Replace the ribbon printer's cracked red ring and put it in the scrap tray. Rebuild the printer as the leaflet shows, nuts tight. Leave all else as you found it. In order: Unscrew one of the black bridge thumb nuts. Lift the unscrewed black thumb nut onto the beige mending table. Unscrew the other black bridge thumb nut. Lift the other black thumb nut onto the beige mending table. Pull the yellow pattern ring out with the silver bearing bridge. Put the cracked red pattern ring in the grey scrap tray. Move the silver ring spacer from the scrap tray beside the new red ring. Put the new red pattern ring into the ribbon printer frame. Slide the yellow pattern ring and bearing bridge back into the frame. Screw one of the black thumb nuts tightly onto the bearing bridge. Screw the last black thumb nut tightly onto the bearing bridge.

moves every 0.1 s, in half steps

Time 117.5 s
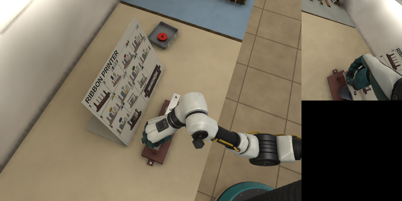C560 R519708329500600500404500471019t516529624i521563625m504563625r488557622l472559609e609697320

Rt500514496i500492497m500493497
Rt500505499i500497499m500498499
Rt500499500i500501500m500501500r500501500l500501500
Rt500497500i500503500m500503500r500504500l500504500
Rt500495500i500505500m500505500r500506500l500506500
R501496499t500489500i500513500m500513500r500512500l500516500
R491498497t500492500i500510500m500510500r500513500l500514500
R483500492r500512500l501511499
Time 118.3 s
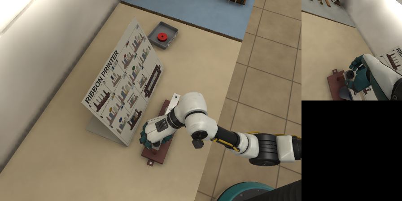C560 R518708329500600500404500471041t515518624i521575625m504575625r488569622l472574610e608697320

R479500472
R478496457
R467496465t500503500l500501500
R454494487t500506500
R458496521t499507500
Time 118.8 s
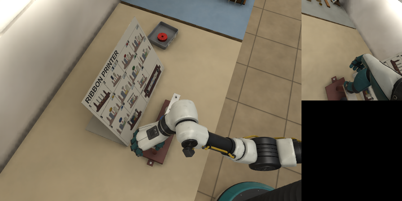C560 R511708322500600500404500471045t518515624i521576625m504576625r488576622l473578609e604690315

R476496546t497505500
R510496554t496503500
R538498541t494498500
R552498506t497497500
R549496475t499495500
